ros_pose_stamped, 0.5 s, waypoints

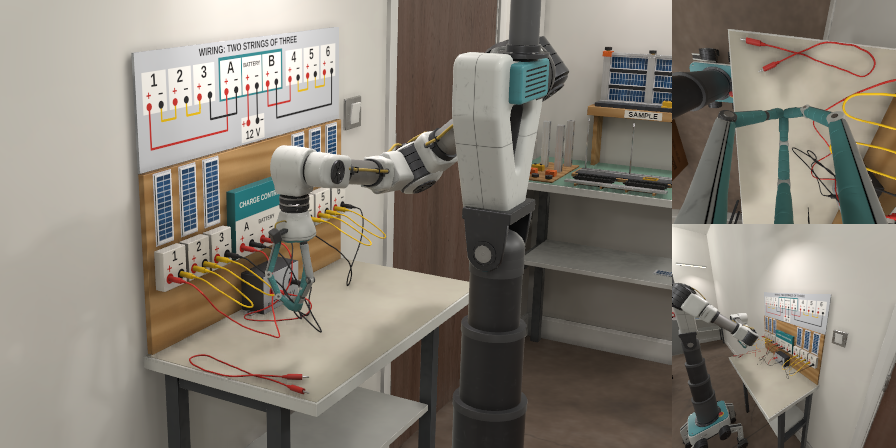R 402 72 928, 0 1 -100, 91 -41 -1, 0, tips 0 -6 197, 4 2 197, -5 3 196. Base. Camera -625 1631 1631, 49 -83 -27, -86 -51 0
pose: {position: {x: 0.4019, y: 0.0721, z: 0.9277}, orientation: {x: -0.840, y: -0.543, z: 0.000, w: 0.003}}
gripper: {position: 0.0000}
thumb: {thumb_x: 0.0000, thumb_y: -0.0060, thumb_z: 0.1970}
index: {index_x: 0.0044, index_y: 0.0022, index_z: 0.1967}
middle: {middle_x: -0.0049, middle_y: 0.0025, middle_z: 0.1962}
base: {forward: 0.0000, left: 0.0000, turn_left: 0.000}

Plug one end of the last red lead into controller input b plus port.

pose: {position: {x: 0.3663, y: 0.1200, z: 0.8768}, orientation: {x: -0.965, y: -0.261, z: -0.001, w: 0.002}}
gripper: {position: 0.0127}
thumb: {thumb_x: 0.0000, thumb_y: -0.0126, thumb_z: 0.1995}
index: {index_x: 0.0106, index_y: 0.0060, index_z: 0.1992}
middle: {middle_x: -0.0108, middle_y: 0.0064, middle_z: 0.1990}
base: {forward: -0.0001, left: -0.0001, turn_left: 0.000}
